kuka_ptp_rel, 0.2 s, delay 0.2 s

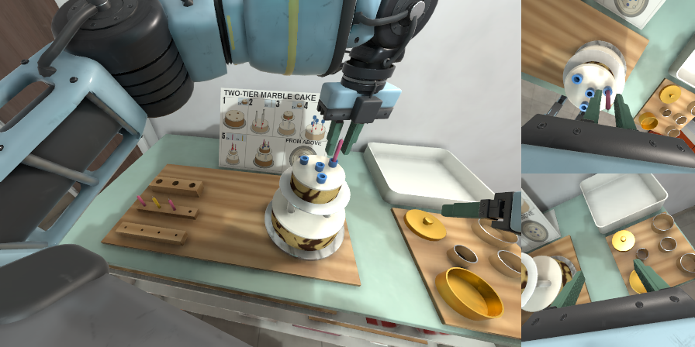R joints 99 58 -45 136 66 -103 64, 477 -266 226, 60 0 -80, -1 -100 -1, 88. L joints 145 2 -97 65 -65 95 -95, 544 -22 266, 0 0 -100, 39 -92 0, 23. Torso joints 367. Base. Head 20 43. Camera 206 28 474, 69 25 -68, 34 -94 0

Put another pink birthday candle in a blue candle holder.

R: PTP_REL {A1 0.15, A2 -0.28, A3 -0.12, A4 -0.04, A5 -0.07, A6 -0.23, A7 0.12}
L: PTP_REL {A1 1.85, A2 2.65, A3 1.24, A4 1.85, A5 0.81, A6 2.09, A7 -0.02}
